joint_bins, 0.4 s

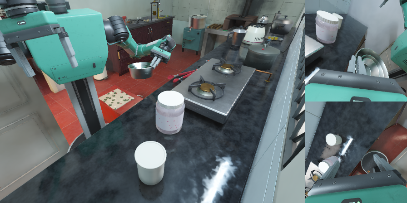R joints 128 37 -95 116 112 -87 108, 471 -105 1222, 23 6 -97, -47 -87 -17, 110. L joints -46 32 60 138 125 -82 -42, 263 354 1025, 40 -84 -36, -81 -51 28, 7. Torso joints 632. Camera 934 -97 1397, -66 44 -61, 56 83 -1

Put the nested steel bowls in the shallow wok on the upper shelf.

128 128 128 127 128 128 128 255 118 72 152 111 114 98 97 1 127
